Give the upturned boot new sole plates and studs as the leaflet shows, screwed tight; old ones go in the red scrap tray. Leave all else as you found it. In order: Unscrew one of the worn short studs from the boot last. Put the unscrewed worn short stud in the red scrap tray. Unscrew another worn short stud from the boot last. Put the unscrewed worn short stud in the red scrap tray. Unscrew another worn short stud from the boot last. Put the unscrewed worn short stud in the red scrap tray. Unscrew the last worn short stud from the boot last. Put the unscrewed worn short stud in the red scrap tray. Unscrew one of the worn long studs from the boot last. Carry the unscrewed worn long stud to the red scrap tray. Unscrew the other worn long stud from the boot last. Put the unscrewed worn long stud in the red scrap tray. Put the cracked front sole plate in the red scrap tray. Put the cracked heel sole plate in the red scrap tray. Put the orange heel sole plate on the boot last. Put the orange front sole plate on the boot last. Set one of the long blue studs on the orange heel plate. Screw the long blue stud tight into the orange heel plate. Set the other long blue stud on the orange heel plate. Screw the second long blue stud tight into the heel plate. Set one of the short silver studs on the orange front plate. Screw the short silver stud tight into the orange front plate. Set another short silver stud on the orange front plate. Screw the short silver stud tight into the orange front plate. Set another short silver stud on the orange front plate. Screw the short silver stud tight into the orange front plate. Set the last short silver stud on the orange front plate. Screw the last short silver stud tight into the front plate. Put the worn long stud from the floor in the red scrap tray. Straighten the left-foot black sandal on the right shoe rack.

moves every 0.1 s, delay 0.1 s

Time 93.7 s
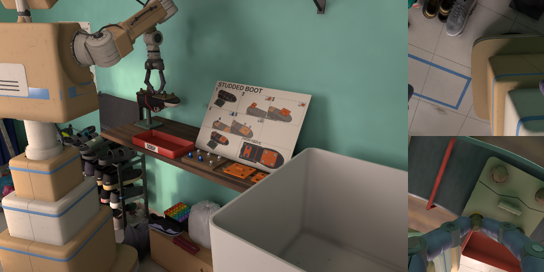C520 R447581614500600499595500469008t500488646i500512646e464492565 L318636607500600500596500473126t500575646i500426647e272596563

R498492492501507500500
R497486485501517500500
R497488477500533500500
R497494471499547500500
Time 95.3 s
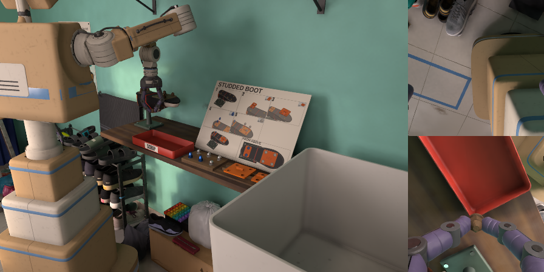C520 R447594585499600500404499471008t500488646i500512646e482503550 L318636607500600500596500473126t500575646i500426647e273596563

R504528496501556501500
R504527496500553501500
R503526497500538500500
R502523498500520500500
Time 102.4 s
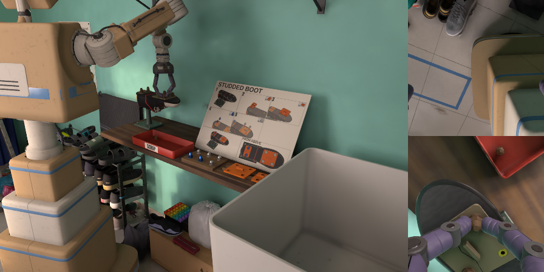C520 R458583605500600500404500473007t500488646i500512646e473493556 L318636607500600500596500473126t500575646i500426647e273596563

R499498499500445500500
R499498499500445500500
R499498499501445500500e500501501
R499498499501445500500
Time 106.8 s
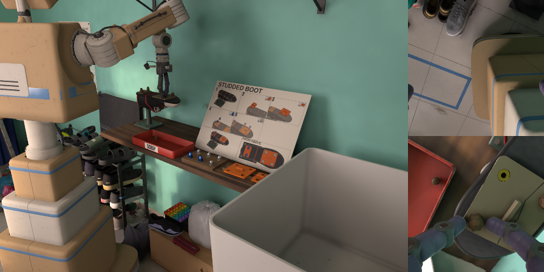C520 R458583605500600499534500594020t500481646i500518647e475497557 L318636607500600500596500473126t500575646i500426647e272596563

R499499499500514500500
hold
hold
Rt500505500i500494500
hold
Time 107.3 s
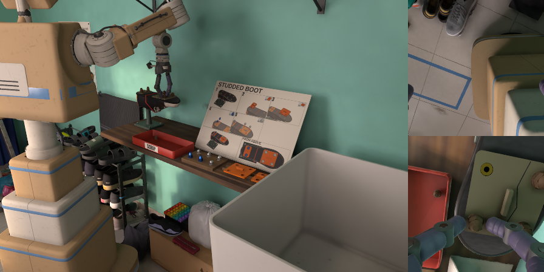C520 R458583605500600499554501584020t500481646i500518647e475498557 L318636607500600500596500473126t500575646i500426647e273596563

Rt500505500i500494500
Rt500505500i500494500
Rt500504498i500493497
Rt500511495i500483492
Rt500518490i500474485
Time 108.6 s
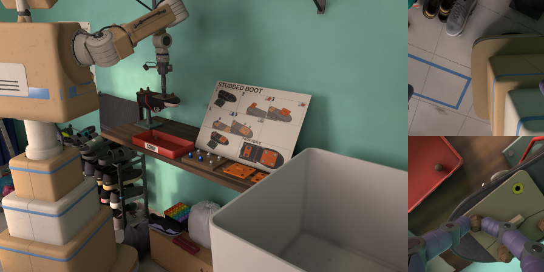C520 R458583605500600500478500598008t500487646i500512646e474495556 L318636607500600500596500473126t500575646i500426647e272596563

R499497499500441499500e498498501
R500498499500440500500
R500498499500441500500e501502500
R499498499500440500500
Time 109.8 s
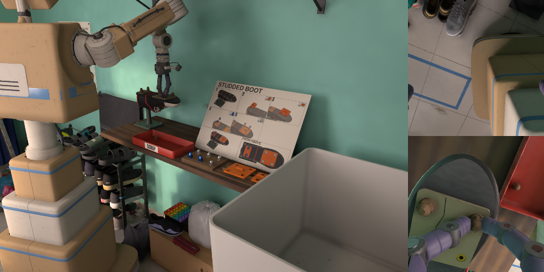C520 R458583605499600500469500405008t500487646i500512646e473493556 L318636607500600500596500473126t500575646i500426647e272596563

R499497499500441500500e500502502
R499498499500441500500
R499498499501440500500e500502502
R499497499501440500500
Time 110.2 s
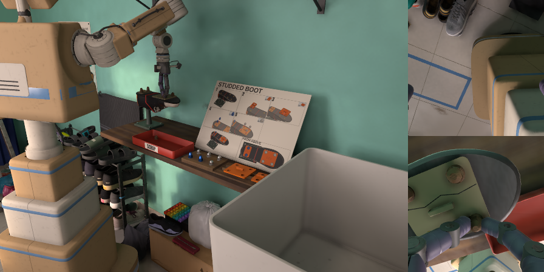C520 R458583605499600499553500415008t500487646i500512646e473493556 L318636607500600500596500473126t500575646i500426647e272596563

R499498499500441500500
R499498499500444499500e499502502
R499498499500466500500
R499498499500487500500
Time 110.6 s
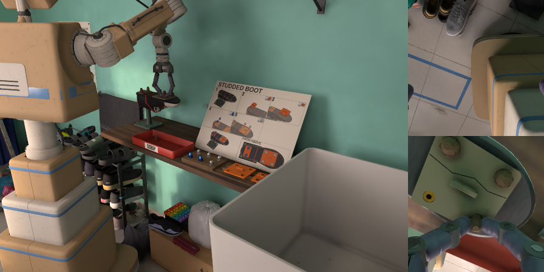C520 R458583605500600499597500476008t500487646i500512646e473493556 L318636607500600500596500473126t500575646i500426647e272596563

hold
hold
Rt500514494i500479490
R499498499500501500500t500505498i500492497
R499497499500504500500t500499500i500501500
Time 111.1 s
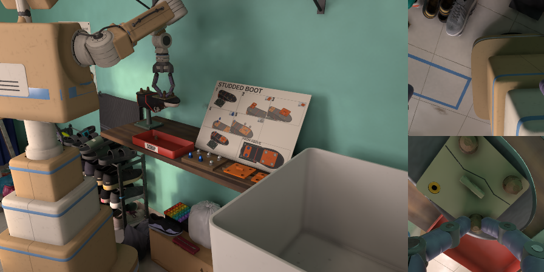C520 R458583605500600499600500497008t500487646i500512646e473493556 L318636607500600500596500473126t500575646i500426647e272596563

R499497499500511500500t500497500i500503500
R499498499500529500500t500496500i500504500
R499498499500548500500
R500499499500557500500
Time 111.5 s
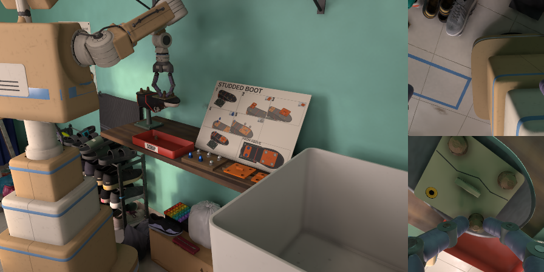C520 R458582605500600499597500476014t500484646i500515647e473494556 L318636607500600500596500473126t500575646i500426647e272596563

R500499498500557500500
R499499498500557500500i500501500e501503501
R499498499500558499500e498498501
R499498499500559499500t500499500
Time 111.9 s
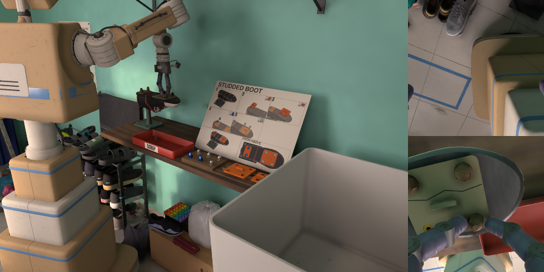C520 R458582605499600500556500417018t500482646i500517647e475497556 L318636607500600500596500473126t500575646i500426647e272596563

R499499499500558500500i500501500e499500502
R499499499500559500500
R499498499500558500500e499501502
R499499499500557500500e498499501
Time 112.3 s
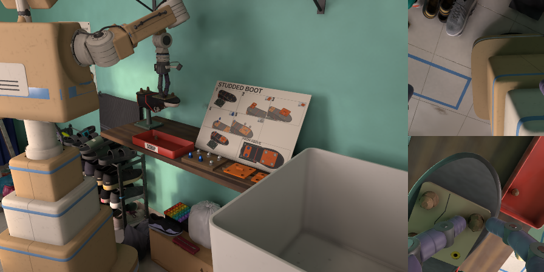C520 R458582605500600500472500404020t500482646i500518647e475497556 L318636607500600500596500473126t500575646i500426647e273595563

R499498499500559500500
R499498499500558500500e499500502
R499499499500558500500e498498502
R499499499500558500500
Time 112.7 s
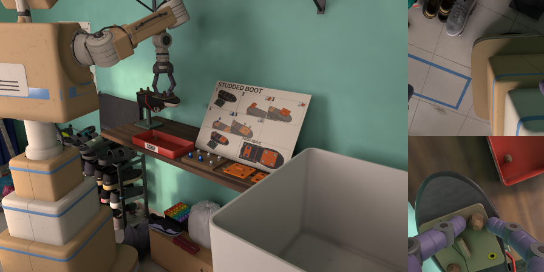C520 R458582605500600500409500458020t500481646i500518647e475497556 L318636607500600500596500473126t500575646i500426647e272596563

R499499499500557500500e499502502
R499499499500558500500e498498501
R499498499500559500500
R499498499500558500500e499500501
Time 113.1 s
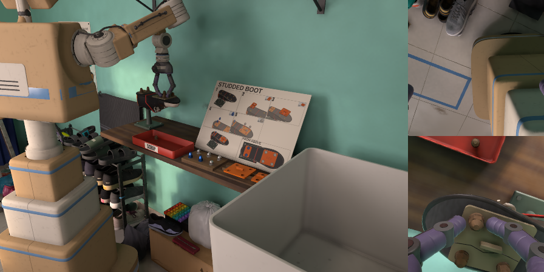C520 R458583605500600500409500541020t500481646i500518647e475497556 L318636607500600500596500473126t500575646i500426647e273596563

R500499499500559500500e498499501
R499499499500558500500
R499499499500559500500e499499501
R499499499500559500500
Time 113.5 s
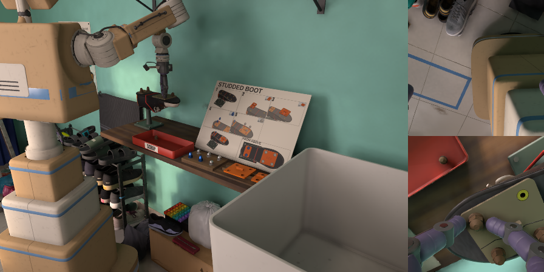C520 R458583605500600500482500598020t500481646i500518647e475497556 L318636607500600500596500473126t500575646i500426647e272596563

R499498499500554500500
R499499499500534500500
R500498499500514500500
hold
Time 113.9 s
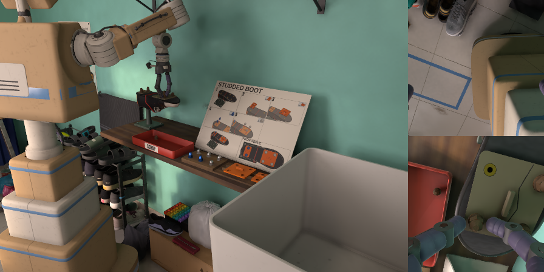C520 R458583605500600500549500587020t500481646i500518647e475498557 L318636607500600500596500473126t500575646i500426647e272596563

hold
Rt500505500i500494500
R499499499
Rt500505500
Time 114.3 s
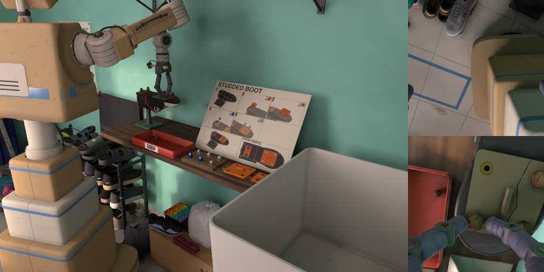C520 R458583605500600499554501584016t500484646i500516647e476498557 L318636607500600500596500473126t500575646i500426647e272596563

Rt500505500i500494500
Rt500504498i500493497
Rt500511495i500483492
Rt500517491i500473485
Rt500519491i500472485
R499498499501496500500t500519491
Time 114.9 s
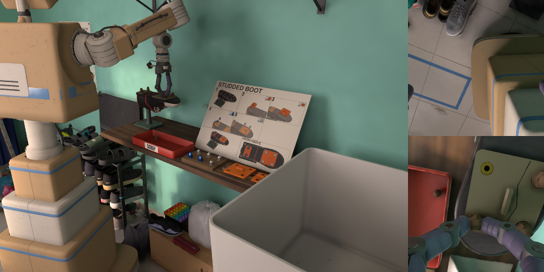C520 R458583605500600499553501585008t500487646i500512646e476498557 L318636607500600500596500473126t500575646i500426647e272596563

R499498499501476500500e497494500
R499498499500454500500
R499498499500442500500
R499498499500441500500
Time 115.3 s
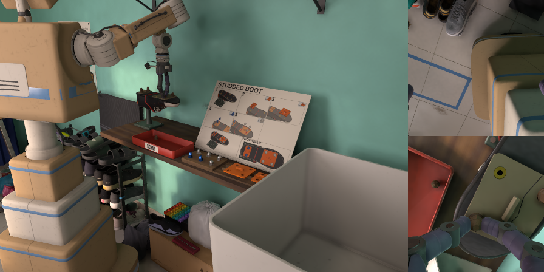C520 R458583605500600500521500598008t500488646i500512646e475497556 L318636607500600500596500473126t500575646i500426647e272596563

R499498499500441500500e494491501
R498498499500441500500
R498498499500440500500
R499498499500441500500e499500501
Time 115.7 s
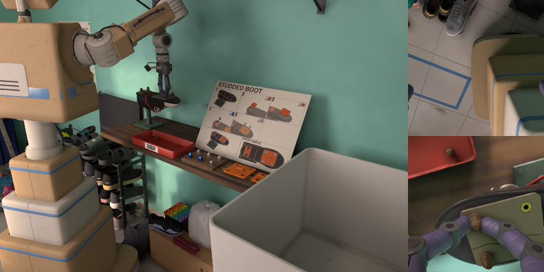C520 R458583605500600500439500579008t500488646i500512646e473493556 L318636607500600500596500473126t500575646i500426647e272596563

R499498499501440500500
R499498499501440500500e501502501
R499498498500441499500
R499498499500441499500e499501502
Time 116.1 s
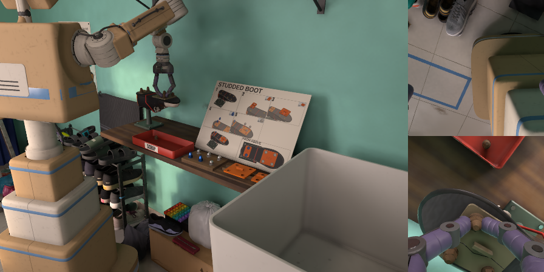C520 R458583605499600500400499504008t500488646i500512646e474493556 L318636607500600500596500473126t500575646i500426647e272596563

R499498499500441500500
R499498499500440500500
R499498499500440500500e500502502
R499498499500441500500
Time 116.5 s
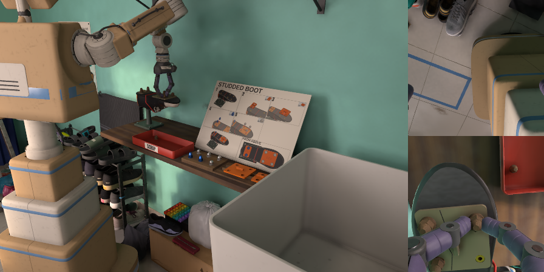C520 R458583605499600500425500434008t500488646i500512646e473493556 L318636607500600500596500473126t500575646i500426647e272596563

R500498499500442500500e500501501
R499498499501441500500
R499498499501441500500e499501501
R499498499500440500500
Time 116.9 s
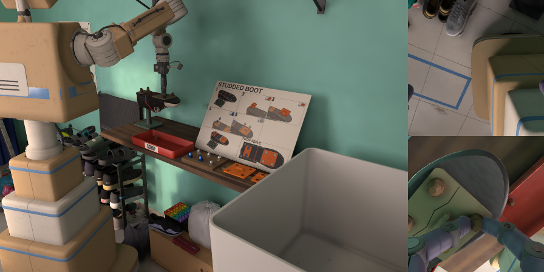C520 R458583605499600500501500400008t500488646i500512646e473493556 L318636607500600500596500473126t500575646i500426647e273595563

R499498499500441500500
R499498499501441500500e501502501
R499498499501440500500
R499498499500444500500
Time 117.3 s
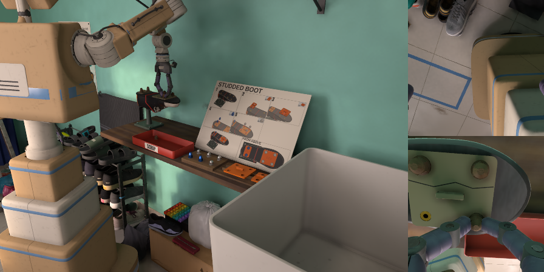C520 R458583605500600499577500437008t500488646i500512646e473493556 L318636607500600500596500473126t500575646i500426647e272596563

R499498499500465500500
R499498499500487500500
hold
hold
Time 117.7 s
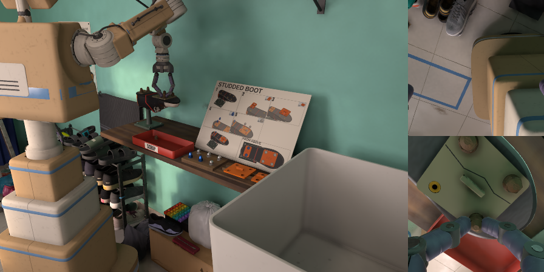C520 R458583605500600500600500496008t500488646i500512646e472492556 L318636607500600500596500473126t500575646i500426647e273596563

Rt500514494i500479490
R499498499500501500500t500505498i500492497
R499498499500504500500t500499500i500501500
R499498499500511500500t500497500i500503500
R499498499500529500500t500496500i500504500
